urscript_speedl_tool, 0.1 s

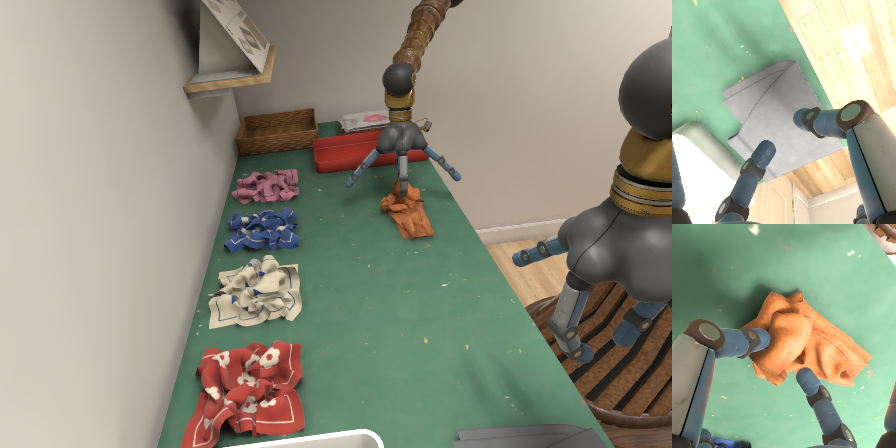R 124 576 1097, -1 99 -14, -6 -14 -99, 48, tips 0 -34 179, 146 0 157, 0 33 179, -146 0 157. L 261 406 357, 0 100 0, 95 0 31, 35, tips 0 27 179, 146 0 157, 0 -27 179, -146 0 158. Base. Camera 644, -5 52 85, 99 10 0

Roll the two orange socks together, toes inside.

speedl(in_tool([0.003, 0.001, -0.005, 0.00, 0.00, 0.00]), a=5) # right
rq_move(193) # right
set_thumb([0.000, 0.000, 0.000]) # right
set_index([0.000, 0.000, 0.000]) # right
set_middle([0.000, 0.000, 0.000]) # right
set_ring([0.000, 0.000, 0.000]) # right
speedl(in_tool([0.000, 0.000, 0.000, 0.00, 0.00, 0.00]), a=5) # left
rq_move(209) # left
set_thumb([0.000, 0.000, 0.000]) # left
set_index([0.000, 0.000, 0.000]) # left
set_middle([0.000, 0.000, 0.000]) # left
set_ring([0.000, 0.000, 0.000]) # left
set_base([0.000, 0.000, 0.00])
